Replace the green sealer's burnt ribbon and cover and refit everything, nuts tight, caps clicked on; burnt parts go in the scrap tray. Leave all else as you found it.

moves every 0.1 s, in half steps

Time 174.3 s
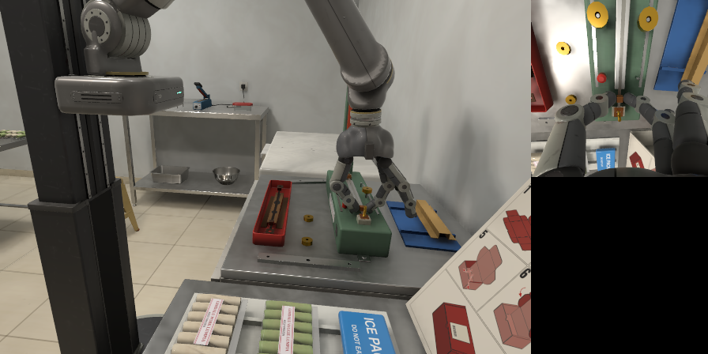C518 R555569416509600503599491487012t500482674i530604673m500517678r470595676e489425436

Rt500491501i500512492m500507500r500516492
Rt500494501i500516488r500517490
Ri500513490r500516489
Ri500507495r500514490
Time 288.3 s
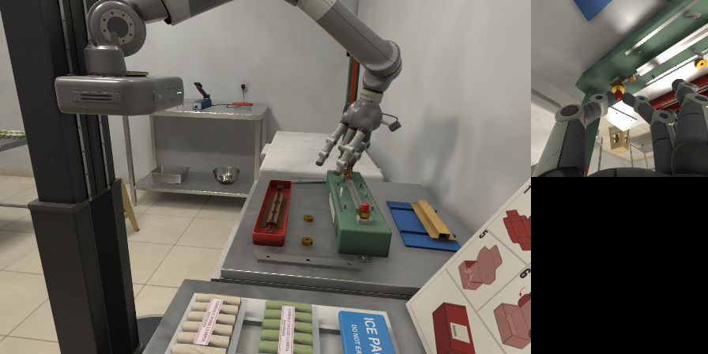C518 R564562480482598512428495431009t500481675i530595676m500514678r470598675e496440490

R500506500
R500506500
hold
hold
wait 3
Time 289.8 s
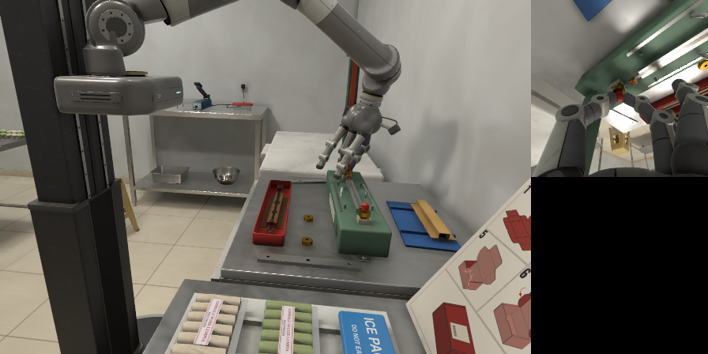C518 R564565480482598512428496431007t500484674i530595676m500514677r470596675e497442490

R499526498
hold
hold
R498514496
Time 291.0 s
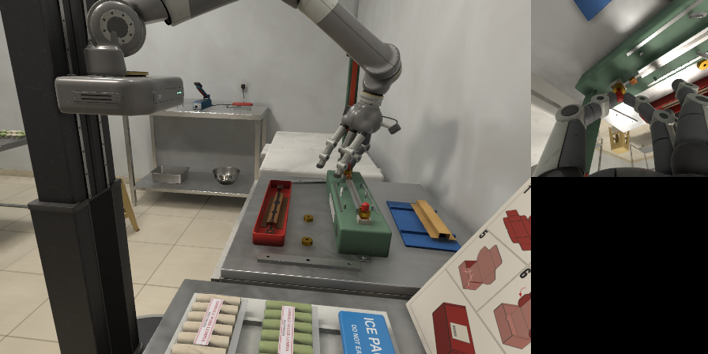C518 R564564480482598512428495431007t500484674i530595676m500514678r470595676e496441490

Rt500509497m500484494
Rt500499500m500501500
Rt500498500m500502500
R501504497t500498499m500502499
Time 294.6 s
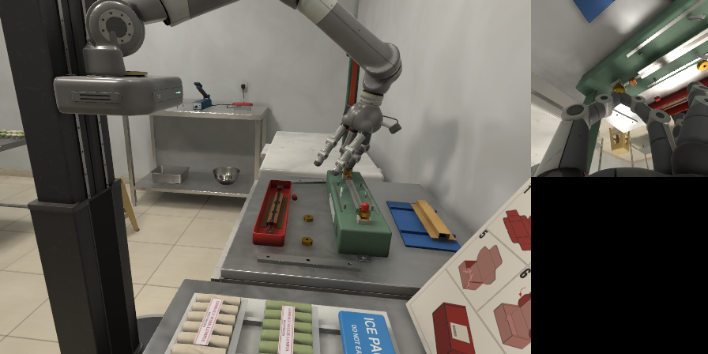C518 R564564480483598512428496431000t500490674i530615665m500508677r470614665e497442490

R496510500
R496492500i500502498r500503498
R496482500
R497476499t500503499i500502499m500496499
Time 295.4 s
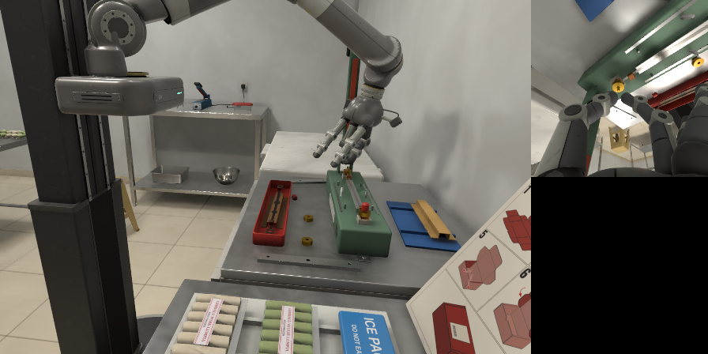C518 R564560480482598512428495431009t500483676i530623658m500515678r470623659e495439491

Rr500502498
Ri500501499
Rr500501499
hold
R500508500
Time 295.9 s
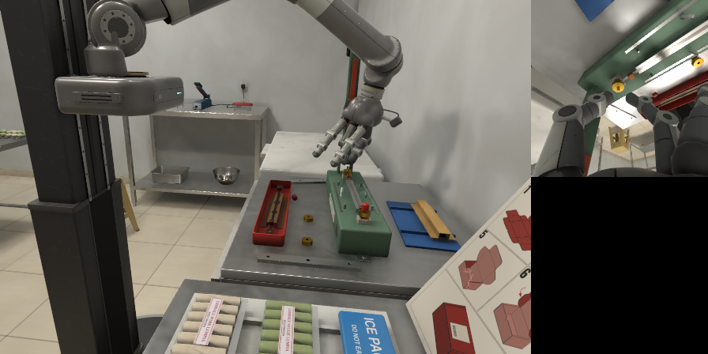C518 R564560480482598512428495431020t500477676i530624657m500521678r470624657e495439491

R500518500
R500522500
R500520500
R497512499
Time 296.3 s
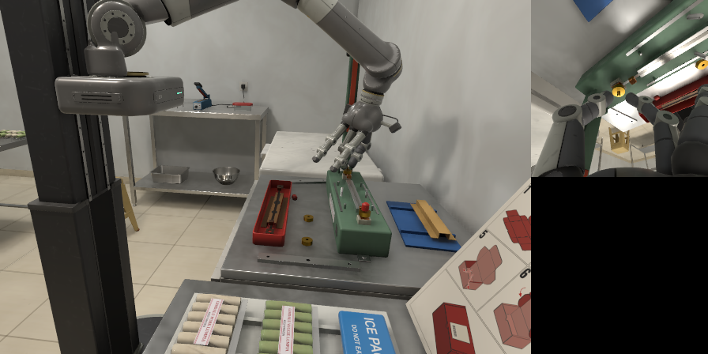C518 R564564480482598512428495431020t500477676i530625657m500521678r470625657e496441491

hold
R500500500
Rt500504500m500495500
Rt500505500
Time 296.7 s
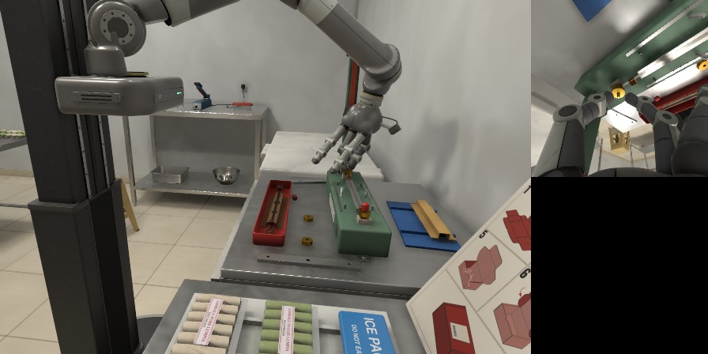C518 R564564480482598512428495431016t500479676i530625657m500518678r470625657e496442491

Rt500505500m500494500
Rt500505500m500494500
Rt500505500m500494500
Rt500505500m500494500
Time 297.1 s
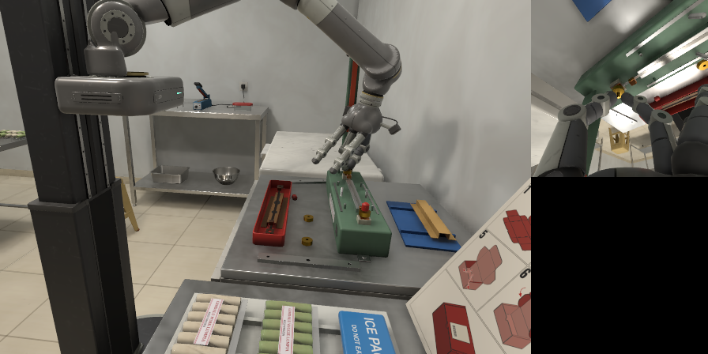C518 R564564480482598512428495431004t500485676i530625657m500512679r470625657e496442491

Rt500502500m500497500
Rt500508496i500497502m500486493r500497503
Rt500520489i500493506m500468481r500493506
Rt500532481i500492506m500452465r500493506
Rt500534479i500492506m500448460r500492506
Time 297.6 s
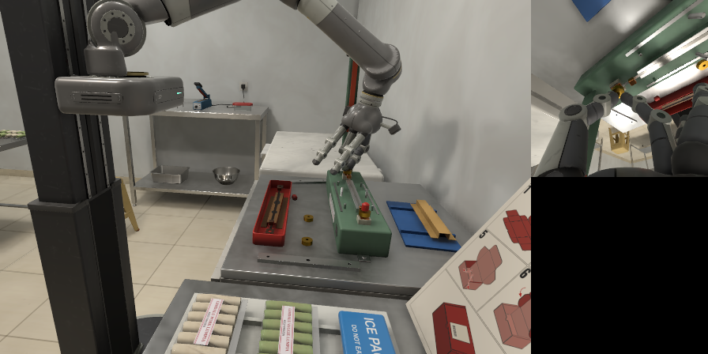C518 R564564480482598512428495431002t500487675i530619662m500512679r470619662e496442491

Ri500492506r500492506
Ri500492505r500492506
Ri500492505r500492505
R500496500i500492505r500492505
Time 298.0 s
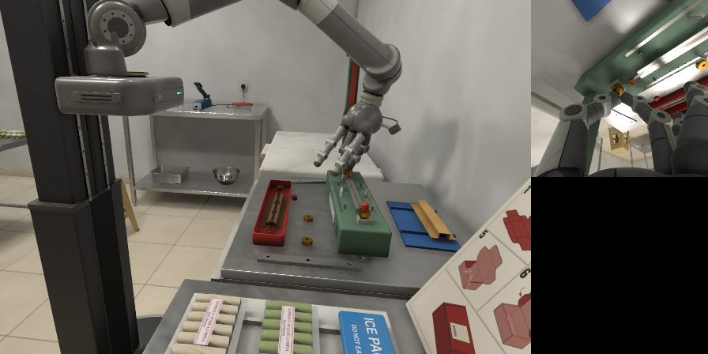C518 R564564480481598511428494431001t500487675i530610668m500512679r470611668e496442491

R500494500i500492505r500492505
Ri500492505r500492505
Ri500491504
hold
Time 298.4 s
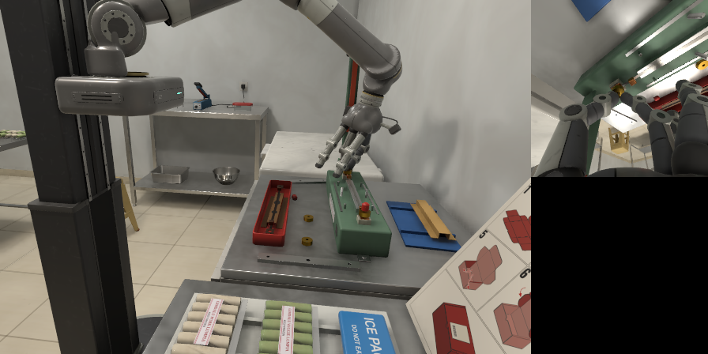C518 R564564480481598511428494431001t500487675i530599674m500512679r470600674e496442491

hold
R500498500
R500500500m500449460
Rt500524487i500508497m500460473r500506496
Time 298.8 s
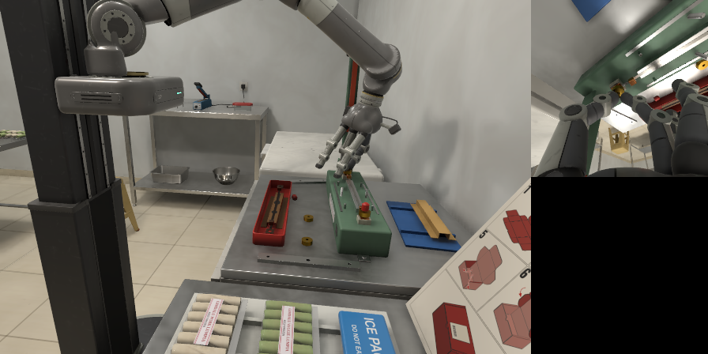C518 R564564480481598511428494431001t500487675i530595676m500512679r470599675e496442491

Rt500506496i500516492m500486491r500514491
Rt500492501i500521487m500506499r500522485
Rt500490501i500519486m500509499r500519486
Rt500489502i500514489m500510500
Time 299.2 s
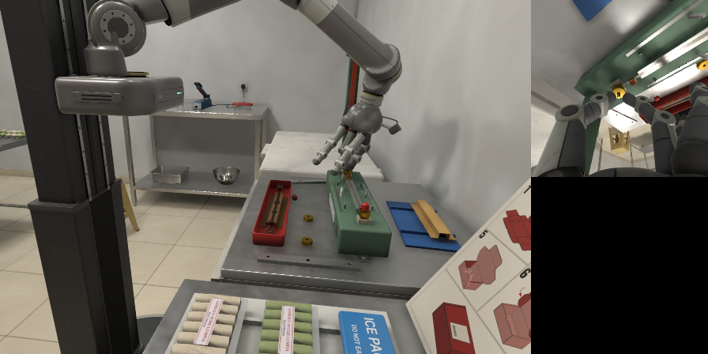C518 R564564480482598512428495431010t500482675i530616664m500516677r470621661e496442491

Rt500494501m500506500r500504496
Rt500498500m500502500r500505496
Ri500502498m500499500
Rr500503497
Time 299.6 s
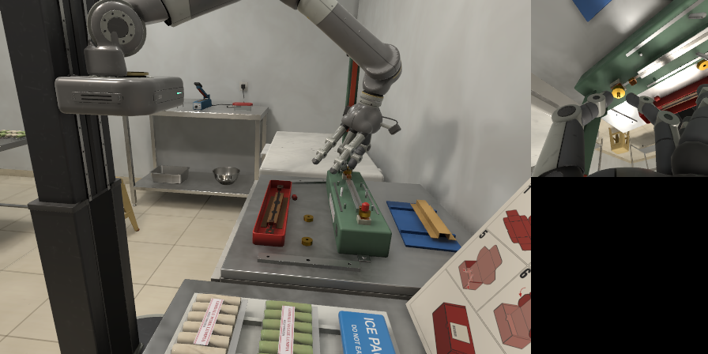C518 R564564480482598512428495431021t500477676i530624657m500521678r470625657e496442491

hold
Ri500501500
hold
R499498494497506499500
R494480467491540491500
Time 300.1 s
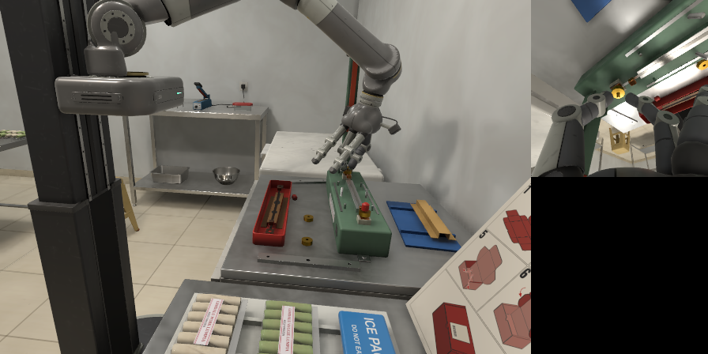C518 R564564480482598511427495432020t500477676i530625656m500520678r470625657e496441491

R488460440484574483500
R483450430479588482500
R486456432476584485500
R495474462485552492500
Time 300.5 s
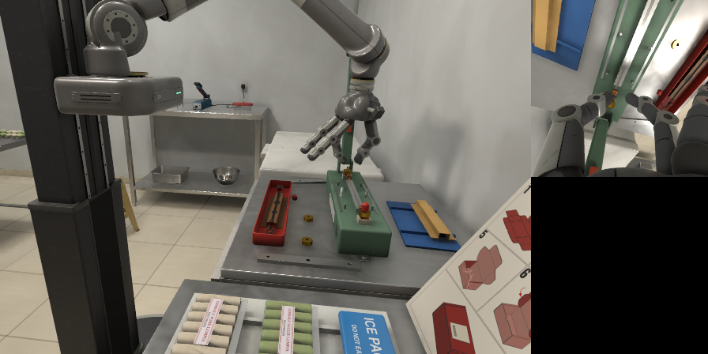C518 R561555465499600503401500487020t500477676i530625657m500520678r470625657e487432498

R501492488
R501500497498502501500
R499502498
Rm500501500
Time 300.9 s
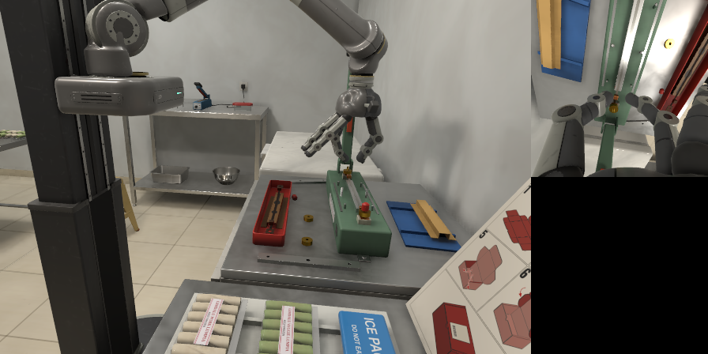C518 R561554464500600500400500495020t500477676i530625657m500520678r470625657e486432500

Rt500490504i500495504m500510504r500495504
Rt500468508i500485512m500529506r500485512
Rt500445504i500477516m500552504r500474517
Rt500446498i500473516m500552498r500472516
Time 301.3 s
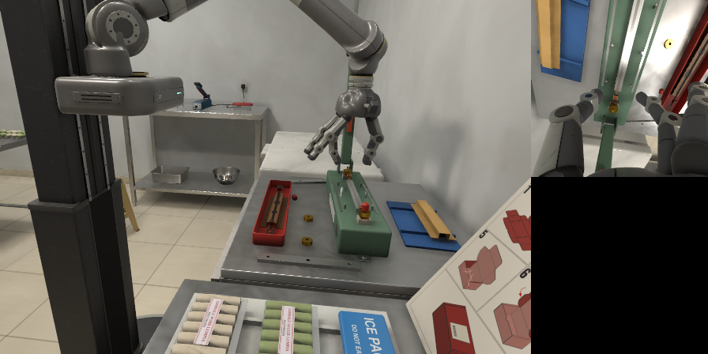C518 R561554464500600500400500495077t500449683i530611668m500550685r470610668e486432500

Rt500458492i500479510m500536494r500480510
Rt500476493m500521494
Rm500511497
hold
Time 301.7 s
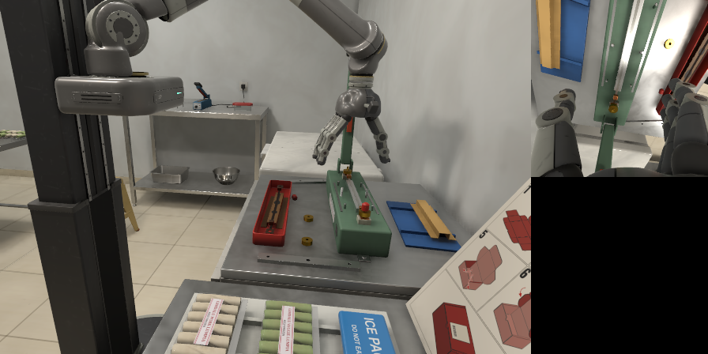C518 R561554464500600500400500495152t500410677i530591678m500587679r470591678e486432500

R504500495t500502499i500495500m500496499r500495500
R523498474499506498500t500511500i500487500m500488500r500487500
R543498450499512498500t500512500i500488500m500489500r500488500
R556500436501516497500t500510500i500488500m500489500r500489500
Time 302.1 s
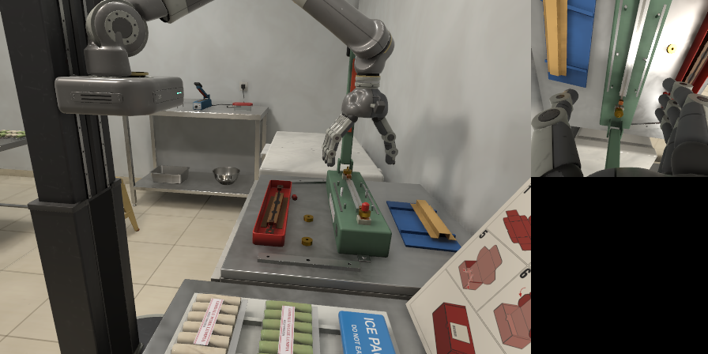C518 R564554460501600500400501498142t500415677i530580678m500581678r470581678e490435497

R556500436503516496500t500508500i500488500m500489500r500488500
R553498438500516496500t500506500i500488500m500489500r500488500
R553498438499516494500t500506499i500488500m500489500r500489500
R555500438499514494500t500507499i500488500m500489500r500488500
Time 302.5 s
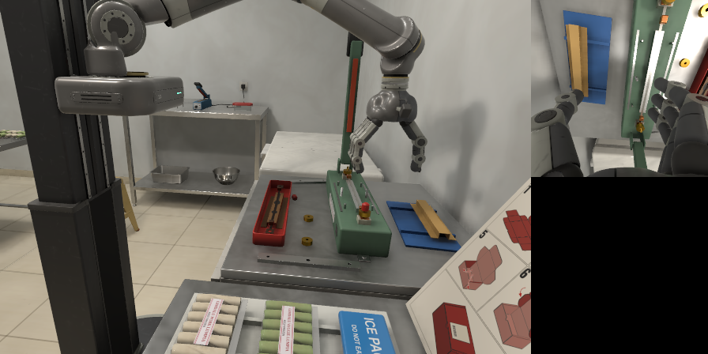C518 R578554444503600500401503512117t500426677i530564678m500566678r470565678e498443488

R550500441500514496500t500508499i500488500m500489500r500488500
R530498463t500509500i500488500m500489500r500488500
R509498488t500510500i500488500m500488500r500488500
R499498503499500498500t500511500i500488500m500488500r500488500
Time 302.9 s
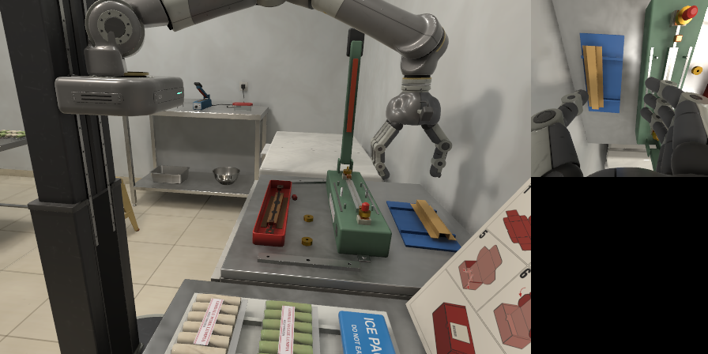C518 R586554436505600499402505518093t500435676i530549678m500552678r470550678e502448481

R499500503t500511500i500488500m500488500r500488500
Rt500511500i500488500m500488500r500488500
Rt500510500i500488500m500488500r500488500 B501500500
Rt500511500i500488500m500488500r500488500 B509500500
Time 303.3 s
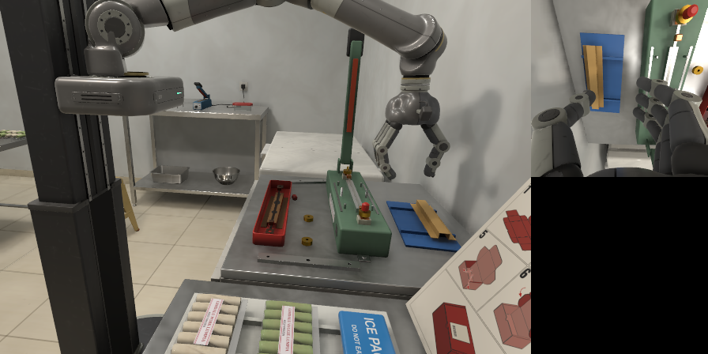C518 R586554436505600499402505518066t500447676i530535678m500537678r470536678e502448481

Rt500512500i500488500m500487500r500488500 B518500500
Rt500512500i500488500m500487500r500488500 B520500501
Rt500512500i500495500m500488500r500489500 B512500500
Rt500512500i500494500m500494500r500494500
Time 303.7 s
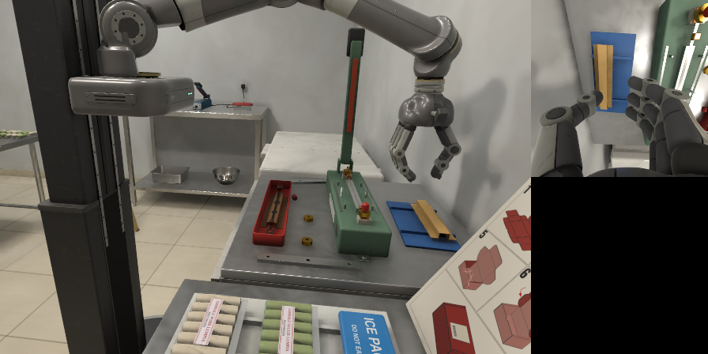C518 R593554435505600499402505518041t500459676i530522678m500524679r470523678e509448481

Rt500513500m500496500r500496500
Rt500513500
Rt500513500
Rt500508497i500495498m500495498r500495498
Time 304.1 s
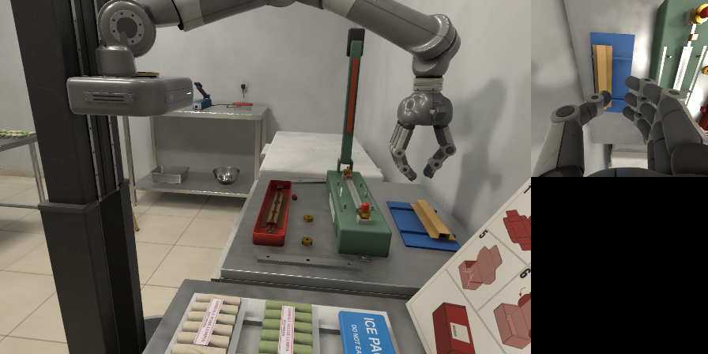C518 R593554435505600499402505518019t500475676i530518678m500518679r470517678e509448481

Rt500503500i500499500m500499500r500500499
Rt500502500r500501500
Ri500502501
Rm500501500
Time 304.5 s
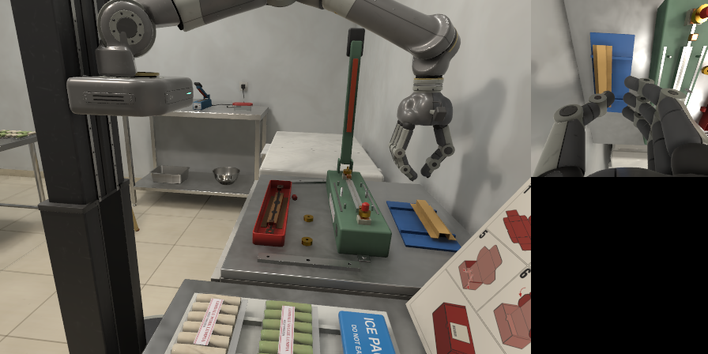C518 R592554435505600499402505518014t500480676i530517678m500517678r470517678e509448481

R502502499
R526528497
R554560494
R562578492
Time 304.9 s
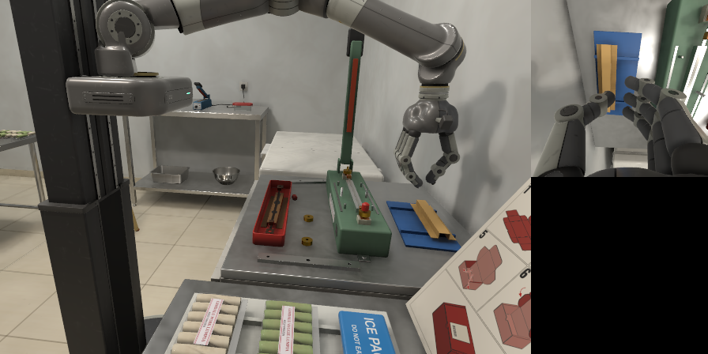C518 R596558435505600499402505518014t500480676i530517678m500517678r470517678e512456477

R551572493
R526544497
hold
hold
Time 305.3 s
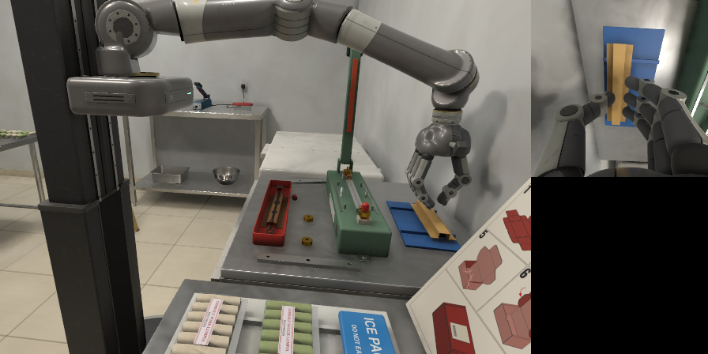C518 R605570434504600499402505518014t500480676i530517678m500517678r470517678e516468471

hold
hold
hold
R500500500
R502512499
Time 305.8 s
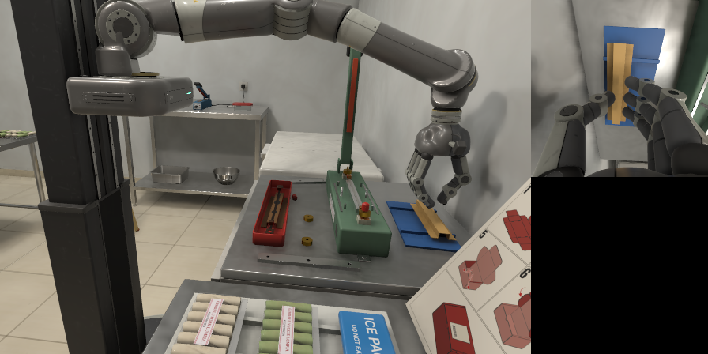C518 R605570434505600499402505518014t500480676i530517678m500517678r470517678e516468471

R504536498
R506546499
R504534500
R500518500t500505500i500495500m500495500r500496500
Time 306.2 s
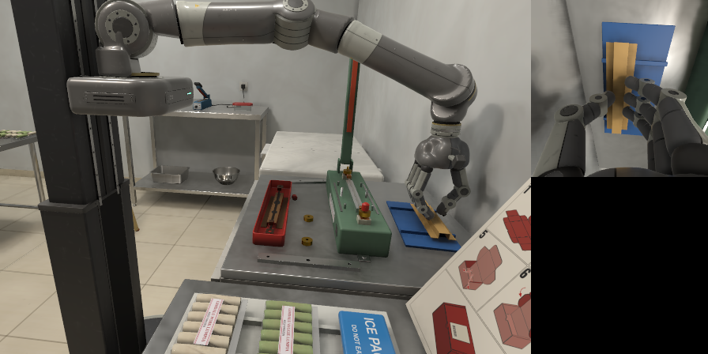C518 R606578434505600499402505518014t500480676i530517678m500517678r470517678e517474469

R500508500
R500504500t500505500i500494500m500495500r500495500
Rt500505500i500494500m500494500r500495500
Rt500505500i500494500m500495500r500495500
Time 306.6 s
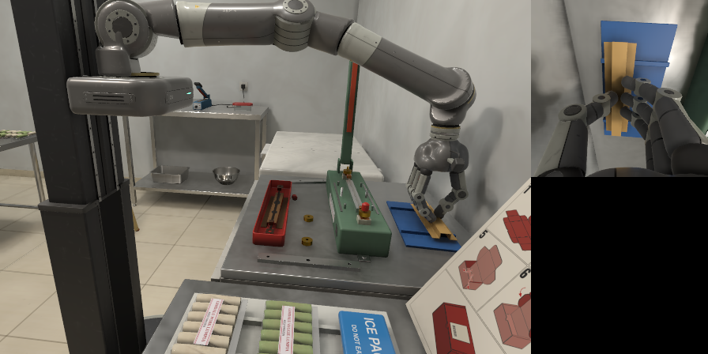C518 R606579434505600499402505518002t500486676i530511678m500511678r470512678e517474469

Rt500505500m500495500r500495500
Rt500504498i500498499m500498499r500499499
Rt500512494i500494497m500494497r500495497
Rt500520489i500489494m500490494r500491495
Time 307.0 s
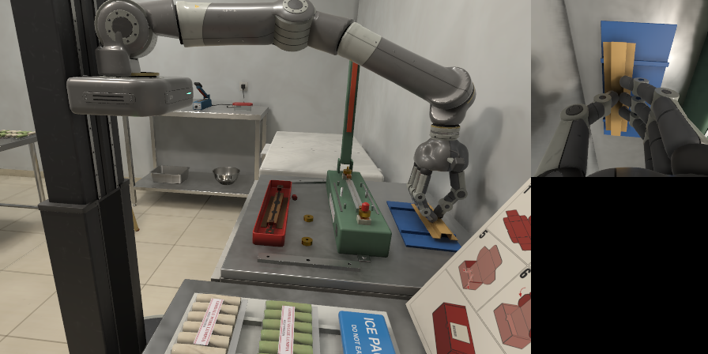C518 R606579434505600499402505518000t500486676i530509679m500509678r470510678e517474469

Rt500523488i500488494m500488494r500489495
hold
R499502498
hold
hold
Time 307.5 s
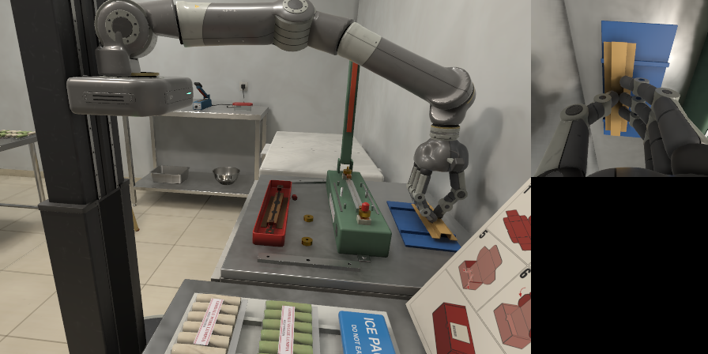C518 R606579434505600499402505518000t500486676i530509678m500509678r470510678e517474469

hold
R500494500
R500486500
R500478500
R500470500
